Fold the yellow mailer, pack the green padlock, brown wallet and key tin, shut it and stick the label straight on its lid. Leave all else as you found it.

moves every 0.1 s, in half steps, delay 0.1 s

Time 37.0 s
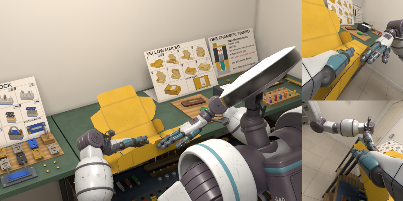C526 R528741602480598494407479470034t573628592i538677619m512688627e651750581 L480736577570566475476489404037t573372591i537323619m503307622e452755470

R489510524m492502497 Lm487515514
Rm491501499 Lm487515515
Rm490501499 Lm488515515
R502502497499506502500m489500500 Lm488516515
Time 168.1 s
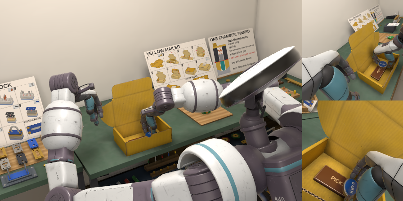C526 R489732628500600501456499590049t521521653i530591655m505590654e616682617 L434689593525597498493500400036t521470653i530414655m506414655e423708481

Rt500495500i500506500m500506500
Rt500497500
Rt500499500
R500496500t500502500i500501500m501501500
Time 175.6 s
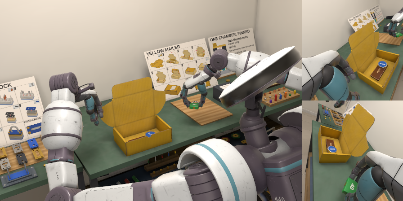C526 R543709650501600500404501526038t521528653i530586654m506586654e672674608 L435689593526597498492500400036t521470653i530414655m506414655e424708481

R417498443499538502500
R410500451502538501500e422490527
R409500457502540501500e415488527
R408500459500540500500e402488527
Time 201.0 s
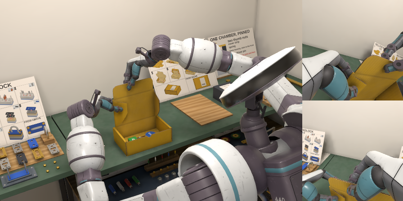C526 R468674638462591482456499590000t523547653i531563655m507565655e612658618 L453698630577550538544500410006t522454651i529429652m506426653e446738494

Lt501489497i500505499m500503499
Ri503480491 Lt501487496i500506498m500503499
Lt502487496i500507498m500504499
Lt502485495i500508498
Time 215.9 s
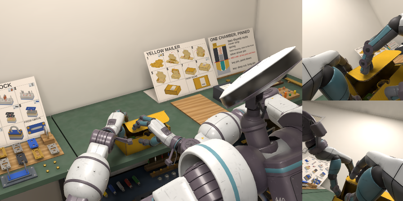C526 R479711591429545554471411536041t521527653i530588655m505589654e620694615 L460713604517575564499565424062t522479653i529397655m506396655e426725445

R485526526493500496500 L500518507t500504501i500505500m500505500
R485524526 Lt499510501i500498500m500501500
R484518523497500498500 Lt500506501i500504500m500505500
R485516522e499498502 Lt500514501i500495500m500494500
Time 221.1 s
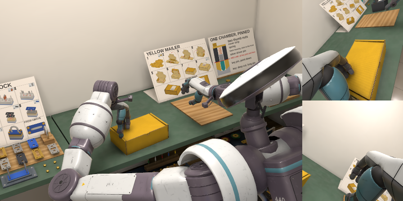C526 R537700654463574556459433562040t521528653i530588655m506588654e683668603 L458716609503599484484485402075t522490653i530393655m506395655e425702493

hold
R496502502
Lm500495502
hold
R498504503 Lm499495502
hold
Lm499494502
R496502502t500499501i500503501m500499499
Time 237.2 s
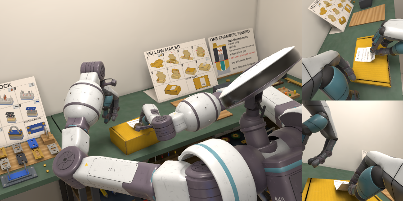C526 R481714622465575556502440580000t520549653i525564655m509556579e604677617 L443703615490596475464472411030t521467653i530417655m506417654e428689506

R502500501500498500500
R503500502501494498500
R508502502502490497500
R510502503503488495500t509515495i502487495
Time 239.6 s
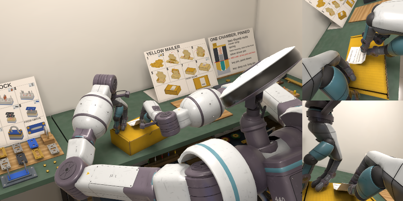C526 R482710623462575555494439579000t521549653i525564655m509556578e609673618 L453717614493596474474473407029t521467653i530419654m506417654e429698503

R488464514 Li500496501
R488466514 Li500496501m500500501
R488466516 Li500495502
R488466516500498500500 Lm500499501
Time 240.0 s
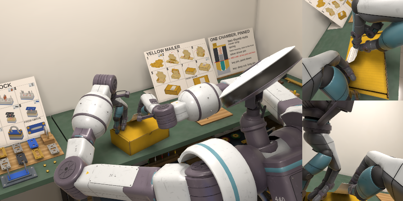C526 R480703626462575555494439579000t521549653i525564655m509556578e608669618 L453717614493596474474473407029t521467653i530419654m506417654e428697502

R490466517500494500500e511478501
R492466518502490501500e521474503 Li500494502
R493464517502486501500t509514495i502488495m500500501e524474502 Li500494501
R495472513500488500500 L498512499
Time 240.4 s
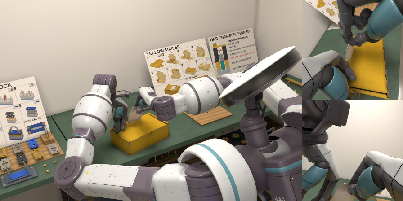C526 R478695629460574553490438578000t521549653i525564655m509556578e609665618 L453717614493596474474473407029t521467653i530419655m506417655e428697502

R498484508 Li500493501
Rt508514495i502486495
hold
Li500493502
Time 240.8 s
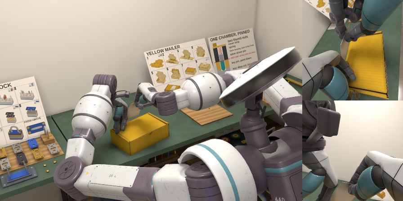C526 R477692630458575552487439578000t521550652i525564655m509556579e613663618 L453717614493596474474473407029t521467653i530418654m506417655e428697502

Rt508512496i502489496 Li500492502
hold
R496502502t508512496
R495504504
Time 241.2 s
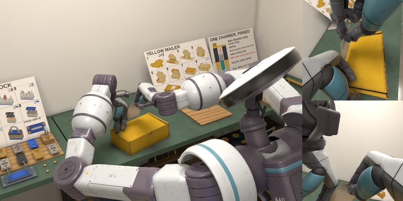C526 R477692630458574552487439578000t521549653i525564655m509556579e613663618 L453717614493596474474473407030t521467653i530418655m506416655e428697502

Li500492501
Li500491501
R499500502
hold
R499502502
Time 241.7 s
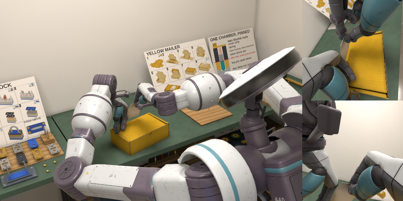C526 R477693630458574552487439578000t521549653i525564655m509556579e612663618 L453717614493596474474473407030t521467653i530418654m506417655e428697502

R498510503501496498500 Li500491502
R500516504504494498500 Lm500500499
R500520504506492494500
R500520504506492494500
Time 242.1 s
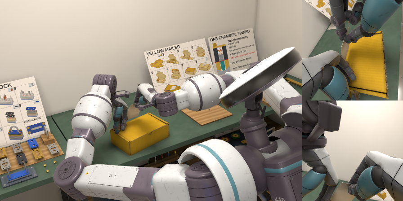C526 R477694631457574552485438577000t521549653i525564655m509556579e613664618 L453717614493596474474473407030t521467653i530417654m506417655e428697502

R500514504 Lm500500501
Li500490502m500500501
hold
hold
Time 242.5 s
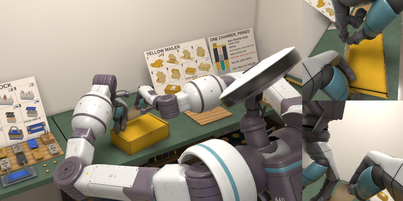C526 R477696631458574552480436574000t521549653i525564655m509556579e615665618 L453717614493596474474473407030t521467653i530417654m506417655e428697502

R496516502e500500500
R498530503
R506534494 Li501490502
R514532483
R519528479t508514495i502488495
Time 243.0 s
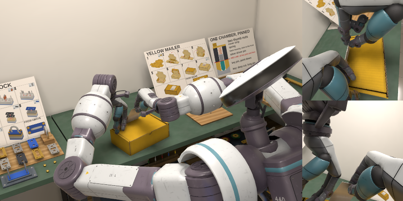C526 R477700630458574552480436575000t521549653i525564655m509556579e615666618 L453716614493596474474473407030t521467653i530417654m506417655e428697502

R520532477t507515495i502487495e511512501
R519536479e504512500 Li500490502
R516540479e504516500
R513544482e503524499
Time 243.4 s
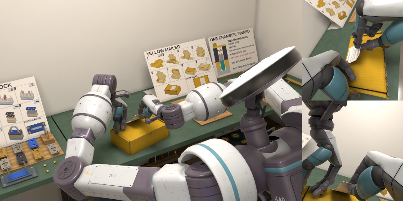C526 R482706626457574552481436574000t522549653i526564655m509556579e616669618 L453716614493596474474473407030t521467653i530417654m506417655e428697502

R511544485e503524499
R506532494
hold
Li500489502
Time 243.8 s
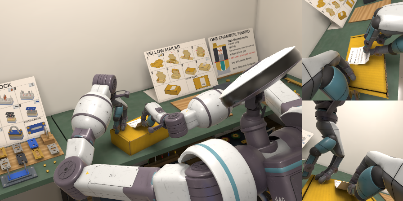C526 R484714622457574552480436575000t522549653i525564655m509556579e617674618 L453716614493596474474473407030t521467653i530417655m506417655e428697502

hold
hold
R499502502 L499500502
L504486505
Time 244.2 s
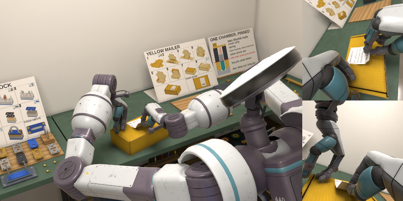C526 R484714622458574552480436575000t522549653i525564655m509556579e617674618 L453716614493596474474473407030t521467653i530417655m506417655e428697502

L522470522
Rt506512496i501489496 L546462540i500499500
L565470556i500508499
L574492561i500509498
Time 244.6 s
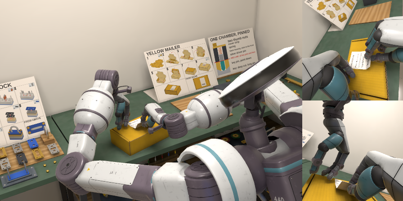C526 R484714623458574552480436575000t522549653i525564655m509556579e617674618 L457712618493596474474473407035t521467653i530407656m506417655e431694508

L560518553i500507499
L544536536i500503499
L520542518
L506536506
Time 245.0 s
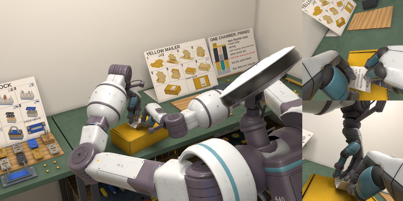C526 R484714623458574552480436575000t522549653i525564655m509556579e617674618 L469713628492596473474472408031t521467653i530416655m506417655e438695519

L500520500
Le497502494
hold
L498516496497502501500i500496502
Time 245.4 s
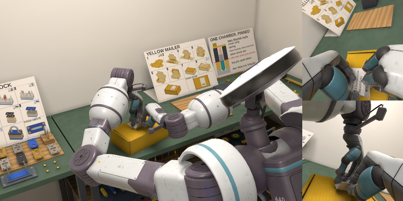C526 R484714622458574552480436575000t522549653i525564655m509556579e617674618 L470717629493596474474473407029t521467653i530419654m506417654e438696519

hold
Li500495502m500499500
Rt503506498i501494498 L498516496i500494502
Rt500501500i500499500
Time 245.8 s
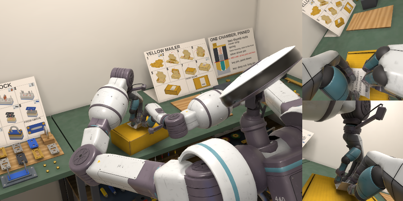C526 R484714622458574552480436575000t522549653i525564655m509556579e617674618 L470716629493596475473474407029t521467653i530420654m506417655e438696518

Rt500499500i500501500 Li500493502
hold
Rt501500500i500501500 Li501492501
Rt501500499i499505500
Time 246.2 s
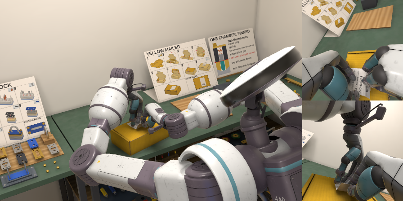C526 R484714623458574552480436575000t521546653i525563655m509556579e617674618 L470716629493596475473474407029t521467653i530420654m506416654e438696518

Rt501497499i498511500m500500501 Li501491501
Rt501494499i498517499m500499506
Rt501493500i498514499m500500507 Li500491502
Rt501494500i499506500m500499505 Li500490502
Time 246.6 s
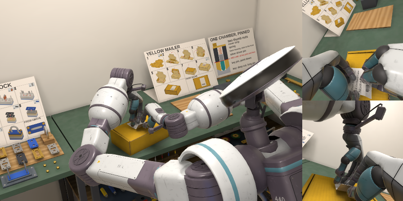C526 R484714623458574552480436575000t521542653i524570655m509556580e617674618 L470717629493596474473473407029t521467653i530419654m506417654e438696518

R502500497t502496500i500499501m500498506
R505500491m500498505 Li500490503
R509500489m500500506 Li500489503
R511500485t501500500m500500503
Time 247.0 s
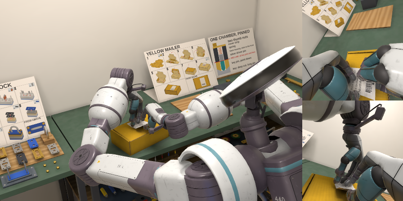C526 R484714622458574552481436574008t521536653i524576655m509554589e617674618 L470716629493596474473473407030t521467653i530418654m506417654e438696518

R511500485t501501501m500501503
R512500484t500501501 Li500490502
R513498485e506494501
R514498483 Li500488502
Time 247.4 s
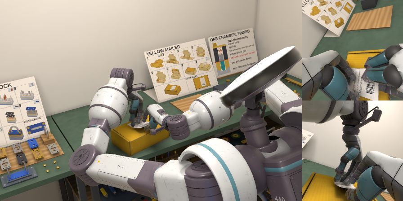C526 R486714620458574552481436574006t523538653i524575655m509554593e618675618 L470716629493596474473473407029t521467653i530418655m506417654e438696518

R529490486t499496500i500505500
R555478488t499493500i499508500e552486502
R578464505499498497500t499490500i499511500e581466500
R584458534500496493500t499492500i498509500e608456497 Li500489501
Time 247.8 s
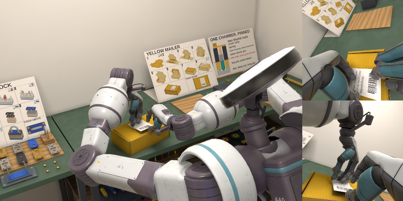C526 R492712616457574552480436574012t522535654i524579655m509555593e623673619 L470716629493596475473474407030t521467653i530417655m506417654e438696518

R579462564501494489500i499506500e614458489
R571468582501494487500t500499500e619458485
R567474589501494487500e613466479 Li500489502
R566474591501494487500e604470475
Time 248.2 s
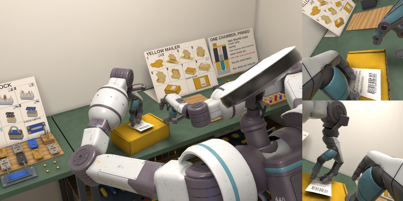C526 R509704625460576552474437573024t521527654i522588655m509555593e645665617 L470716629493596474473473407030t521467653i530417654m506417654e438696518

R566476591501492487500e598474471
R564476590501492487500e591472469
R566478591502492488500e588478467
R563472591502492488500e576478468
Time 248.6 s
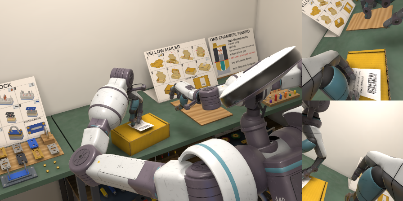C526 R522699643466579551465439571024t521528654i522588655m509555593e664659612 L470716629493596474473473407030t521467653i530417654m506417654e438696518

R551482573501494489500e556488474
R527488538e529492486
R507502511
hold
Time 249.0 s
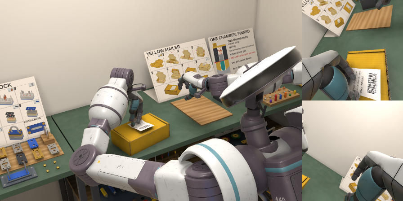C526 R533695656469581550458441569024t521528654i522588655m509555593e676656607 L470716629493596474473473407030t521467653i530417654m506417654e438696518

hold
hold
hold
L497504501
L497492501
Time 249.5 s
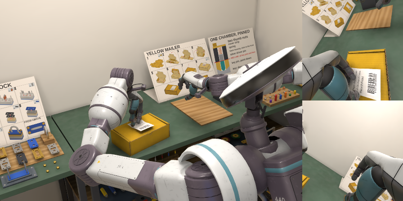C526 R533695656469580550458441569024t521528654i522588655m509555593e676656606 L470716629493596474473473407030t521467653i530417654m506417654e438696518

L499480502i500490502
L503474495i500495501
L522478469i500505499
L538492446i500509498
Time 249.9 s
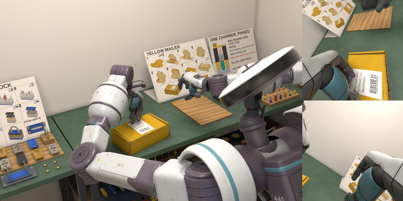C526 R532695657469581550458441569024t521528654i522588655m509555593e676656607 L470713628492596473473472408035t521467653i530406657m506417654e438694519

L531512453i500509498
L512524479
L501534498
L501532503i500501500e498508492
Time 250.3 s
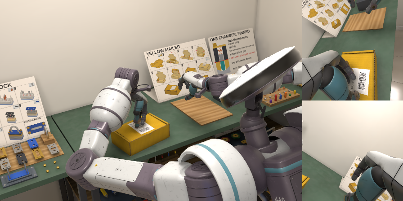C526 R532695656469581550458441569024t521528654i522588655m509555593e676656606 L475715621492596474473472408031t521467653i530416654m506417654e436697515

L499520502
L499510497
L499498497
L498486499i500497501
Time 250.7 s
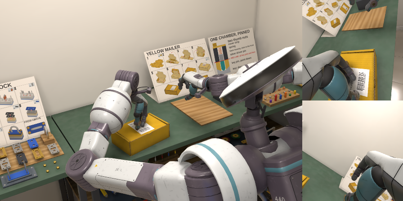C526 R533695656469581550458441569024t521528654i522588655m509555593e676656606 L476717621492596474473473408029t521467653i530418654m506417654e436698514

L498474499
L503468495i500499500
L522478473i500501500
L538494453
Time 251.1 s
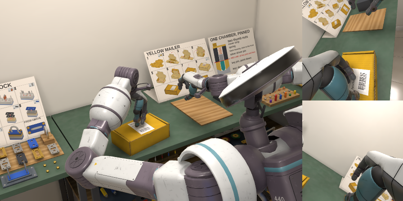C526 R532695657469581550458441569024t521528654i522588655m509555593e676656607 L476712620492596473473472408031t521467653i530416655m506417654e436696515

L530514460
L513524482
L501532498
L499532502
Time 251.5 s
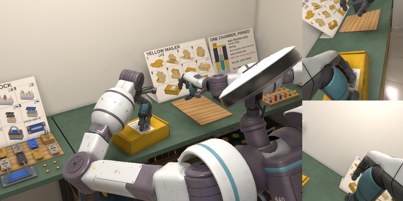C526 R532695656469581550458441569024t521528654i522588655m509555593e676656606 L481715614492596473473472408030t521467653i530417655m506417654e434698511

L499520502
hold
Li500498500
Li500497501
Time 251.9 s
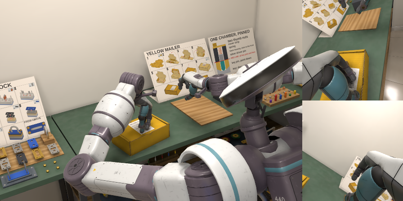C526 R532695656469581550458441569024t521528654i522588655m509555593e676656606 L481717614492596474473473408029t521467653i530419654m506417654e434700511

hold
Li500496501
hold
L498498499
L498480499i501495501
L494450494t500504500i501492501m500497500
L483420486t500507500i500493500m500493500e487454502
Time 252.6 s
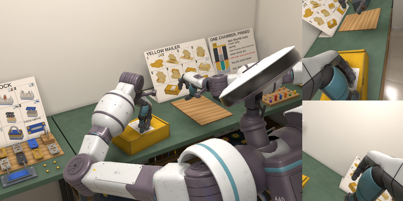C526 R532695656469581550458441569024t521528654i522588655m509555593e676656606 L481716614492596473473472408031t521467653i530415655m506417654e434700511

L464416470t500510500i500493500m500490500
L441432450t500511500i500492499m500489500
R498500499 L424456436t500509500i500493500m500492500
L415466431m500495500
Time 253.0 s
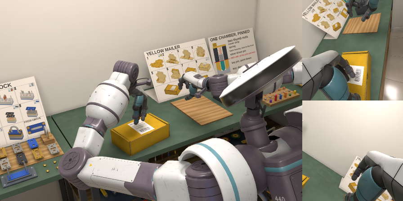C526 R533695657469581550458441569024t521528654i522588655m509555593e676656606 L475701609492596473473472408050t521477653i530406655m506407654e430692508

L417470432
L417468432
L418468430e465478425
L418470430
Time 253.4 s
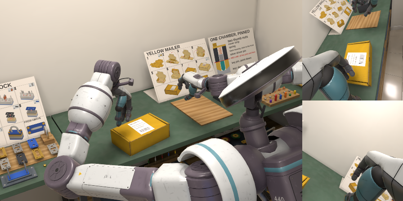C526 R532695657469581550458441569024t521528654i522588655m509555593e676656606 L458695595492596474473473408060t521482653i530402655m506402654e423690494

L435476444
L466488471
L491498495
hold
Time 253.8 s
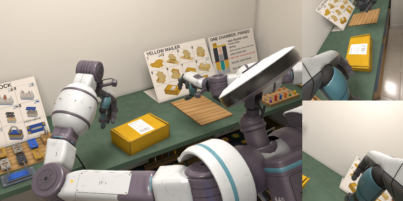C526 R532695656469581550458441569024t521528654i522588655m509555593e676656606 L445690583492596474473473408060t521482653i530402655m506402654e418687482

hold
hold
hold
hold
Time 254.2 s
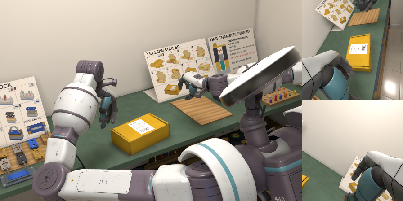C526 R532695657469581550458441569024t521528654i522588655m509555593e676656607 L446690584492596473473472408060t521482653i530402655m506402654e418687482

hold
hold
hold
hold
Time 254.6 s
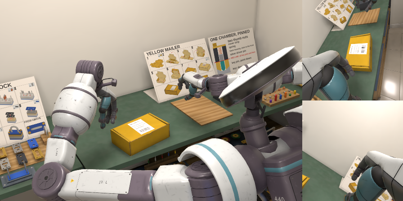C526 R532695657469581550458441569024t521528654i522588655m509555593e676656607 L446690584492596473473472408060t521482653i530402655m506402654e418687482

hold
hold
hold
hold
